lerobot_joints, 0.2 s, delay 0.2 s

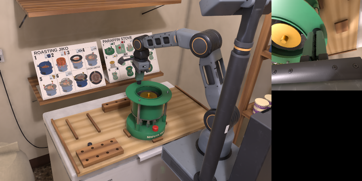R joints -15 19 94 0 66 -64, 507 123 281, 2 1 -100, 98 -19 2, 4. Torso joints 567. Base. Camera -493 789 925, 72 -47 -52, -52 -85 5
{"j1.pos": -15.3, "j2.pos": 19.2, "j3.pos": 93.6, "j4.pos": 0.2, "j5.pos": 66.0, "j6.pos": -64.0, "grip.pos": 4, "t1.pos": 567.3, "forward.pos": 0.0, "left.pos": 0.0, "turn_left.pos": 0.0}

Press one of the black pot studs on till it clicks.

{"j1.pos": -17.0, "j2.pos": 18.3, "j3.pos": 91.4, "j4.pos": 0.6, "j5.pos": 69.5, "j6.pos": -58.6, "grip.pos": 41, "t1.pos": 566.4, "forward.pos": 0.0, "left.pos": 0.0, "turn_left.pos": 0.0}
